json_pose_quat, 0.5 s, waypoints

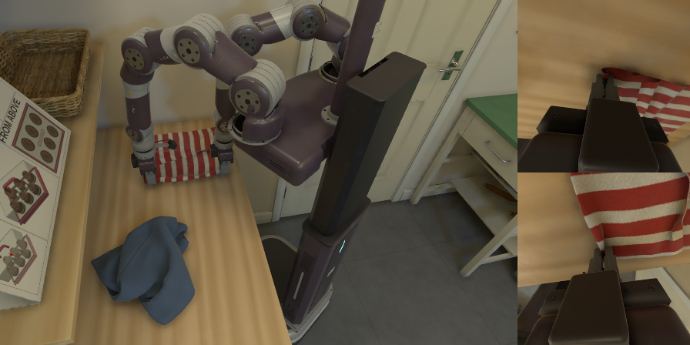R 267 101 857, 1 1 -100, 84 -55 0, 8. L 402 313 857, 0 -1 -100, 84 -54 0, 7. Base. Camera -371 703 1755, 43 -55 -72, -73 -68 7
{"right": {"position": [0.267, 0.101, 0.857], "rotation": [0.002, -0.880, -0.475, -0.005], "gripper": 0.008}, "left": {"position": [0.402, 0.313, 0.857], "rotation": [0.002, 0.877, 0.480, -0.003], "gripper": 0.007}, "base": [0.000, 0.000, 0.000]}

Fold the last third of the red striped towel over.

{"right": {"position": [0.268, 0.101, 0.864], "rotation": [0.002, -0.880, -0.475, -0.004], "gripper": 0.005}, "left": {"position": [0.402, 0.313, 0.864], "gripper": 0.004}}
